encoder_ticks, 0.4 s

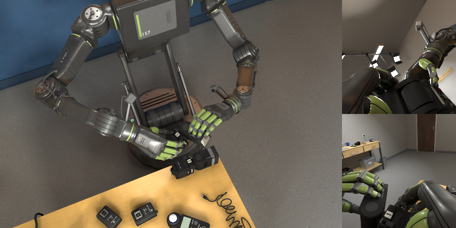R joints 75 49 -62 88 -75 47 -157, 578 -119 185, -9 72 -69, 94 29 18, 41, tips 15 17 124, 20 73 126, 4 74 126, -13 72 122, -28 69 110. L joints 46 20 -38 84 127 -30 -82, 585 -43 181, 44 -82 -36, -5 38 -92, 60, tips 15 -9 124, 21 -84 125, 4 -84 126, -13 -84 122, -28 -79 109. Torso joints 432. Camera 1073 -264 1178, -50 14 -85, 37 93 -6
2901,2604,1339,3053,1200,2580,260,41,15,17,124,20,73,126,4,74,126,-13,72,122,-28,69,110,2573,2272,1617,3009,3490,1707,1115,60,15,-9,124,21,-84,125,4,-84,126,-13,-84,122,-28,-79,109,432

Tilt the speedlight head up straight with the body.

2901,2605,1340,3052,1200,2579,260,26,15,49,115,20,54,121,5,65,123,-13,68,121,-29,68,109,2578,2368,1459,3182,3358,2074,1202,46,16,-42,119,20,-64,122,4,-72,124,-13,-79,121,-27,-80,109,432
